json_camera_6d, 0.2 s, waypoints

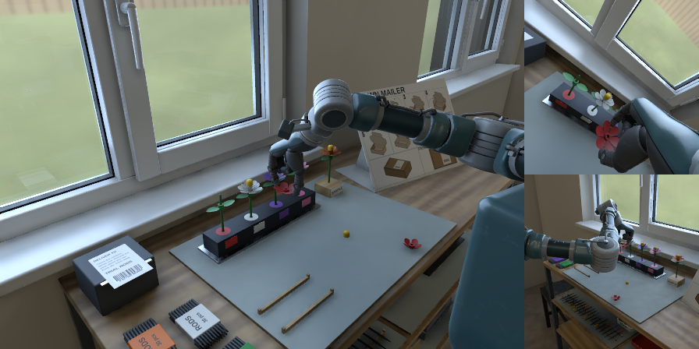R 53 25 825, 3 91 42, -66 -29 69, 26, tips 15 19 124, 15 75 126, 7 45 67, -10 41 59, -22 40 54. Base. Camera 1329, -3 -91 -42
{"arm": {"position": [0.053, 0.025, 0.825], "rotation": [-0.747, 0.302, -0.593, -0.665, -0.294, 0.687], "gripper": 0.026, "thumb": [0.015, 0.019, 0.124], "index": [0.015, 0.075, 0.126], "middle": [0.007, 0.045, 0.067], "ring": [-0.010, 0.041, 0.059], "little": [-0.022, 0.040, 0.054]}, "base": [0.000, 0.000, 0.000]}

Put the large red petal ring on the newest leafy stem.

{"arm": {"position": [-0.038, 0.004, 0.804], "rotation": [-0.751, 0.304, -0.585, -0.659, -0.304, 0.688], "gripper": 0.011, "thumb": [0.015, 0.025, 0.124], "index": [0.015, 0.070, 0.124], "middle": [0.007, 0.045, 0.067], "ring": [-0.010, 0.041, 0.059], "little": [-0.021, 0.040, 0.053]}, "base": [-0.001, -0.001, 0.000]}
